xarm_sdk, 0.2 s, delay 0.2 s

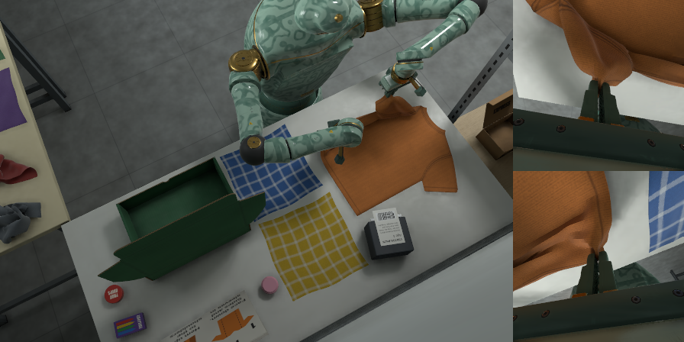R 415 -73 858, -47 -1 -88, -19 -98 11, 4. L 392 189 898, -9 -1 -100, 0 -100 0, 4. Base. Camera 938 -533 2210, -35 13 -93, 44 89 -5
right.set_servo_cartesian([414.7, -72.5, 857.9, 173.0, 27.2, -14.1])
right.set_gripper_position(30)
left.set_servo_cartesian([392.1, 188.9, 897.7, 179.7, 5.0, 0.2])
left.set_gripper_position(34)
base.move(0.0, 0.0, 0.0)

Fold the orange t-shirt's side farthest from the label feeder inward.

right.set_servo_cartesian([418.4, -73.3, 854.2, 171.9, 30.3, -15.0])
right.set_gripper_position(49)
left.set_servo_cartesian([400.5, 189.9, 890.5, 179.7, 7.0, -1.5])
left.set_gripper_position(47)
base.move(0.2, 0.1, 0.0)
